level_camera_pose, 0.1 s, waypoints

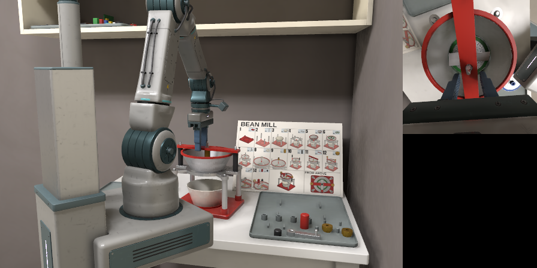R -2 276 1325, 0 100 0, -41 0 -91, 39. Base. Camera 495, 0 17 98, 100 0 0
R499569581500600500459500409039 B500500500

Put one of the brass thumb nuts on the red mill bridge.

R502562581500600500459500409039 B501500500
